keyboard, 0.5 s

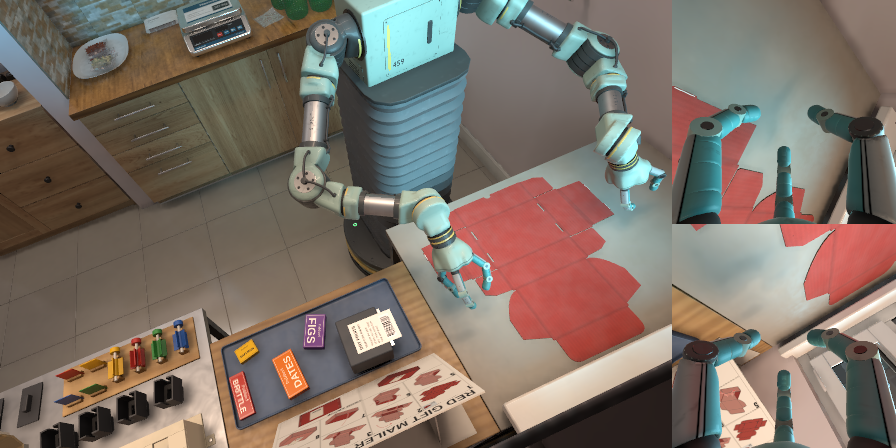R 183 893 379, 38 74 -55, 68 -63 -38, 61, tips 0 -39 146, 33 19 147, -33 19 147. L 666 930 655, 53 85 -3, 85 -53 -4, 62, tips 0 39 147, 34 -19 147, -34 -19 147. Base. Camera 1802, -13 82 56, 99 16 0

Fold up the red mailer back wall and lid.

R> a7 f17 w13 k2 q16 j19
